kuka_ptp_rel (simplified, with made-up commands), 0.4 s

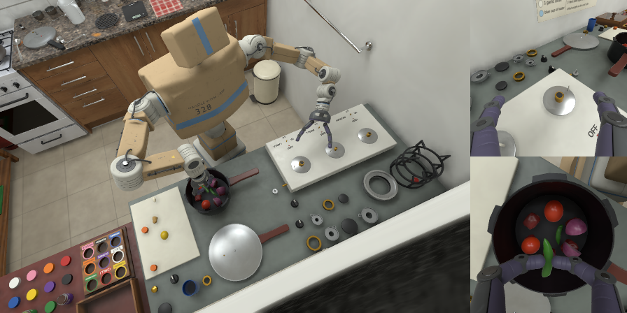R joints 107 37 -114 126 -72 2 77, 312 -251 929, 0 -1 -100, -17 99 -1, 7, tips 0 -13 130, 0 11 130. L joints 29 57 -19 100 -59 6 144, 472 272 985, 49 -69 -53, -82 -58 0, 126, tips 0 75 146, 0 -74 147. Torso joints 528. Base. Camera 757 -307 1970, -41 22 -88, 61 79 -8

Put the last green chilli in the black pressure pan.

R: PTP_REL {A1 -12.44, A2 -6.10, A3 -3.09, A4 -7.43, A5 4.80, A6 -11.10, A7 -0.62}
R: GRIP(0.0)
L: PTP_REL {A1 -0.04, A2 0.03, A3 0.04, A4 0.12, A5 0.02, A6 -0.03, A7 0.07}
